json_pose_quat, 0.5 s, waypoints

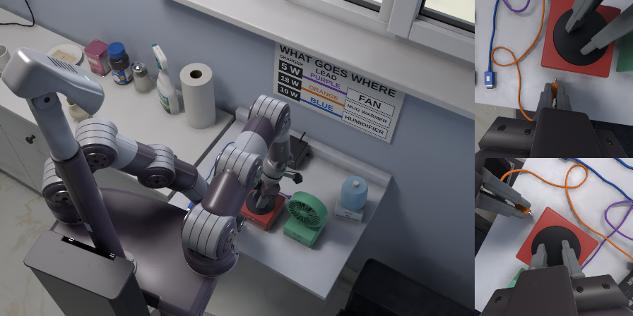R 420 -177 71, -15 21 -97, 82 57 0, 30. L 328 -132 50, 40 -5 -92, -18 -98 -2, 11. Base. Camera -466 -506 1575, 54 24 -80, 38 -92 -2
{"right": {"position": [0.420, -0.177, 0.071], "rotation": [0.116, -0.460, -0.878, -0.059], "gripper": 0.030}, "left": {"position": [0.328, -0.132, 0.050], "rotation": [0.008, 0.975, -0.089, 0.205], "gripper": 0.011}, "base": [0.000, 0.000, 0.000]}

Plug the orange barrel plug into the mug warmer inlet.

{"right": {"position": [0.421, -0.177, 0.064], "rotation": [0.115, -0.460, -0.878, -0.060]}, "left": {"position": [0.333, -0.162, 0.036], "rotation": [0.010, 0.975, -0.085, 0.205], "gripper": 0.000}}
